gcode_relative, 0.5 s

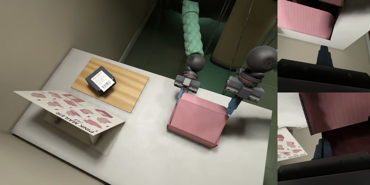R 774 -121 908, 96 10 -27, -9 99 3, 2. L 756 67 1018, 64 1 -77, -9 99 -6, 0. Base. Camera 1110 -48 1671, -34 -31 -89, -54 84 -9

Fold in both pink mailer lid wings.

T1 G91 G1 X0.2 Y-1.2 Z-0.3 A0.0 B0.0 C0.0 S0.0
T2 G91 G1 X41.5 Y-69.2 Z-36.7 A-4.6 B13.5 C-2.0 S0.2
M100 (base) -0.2 0.1 0.1
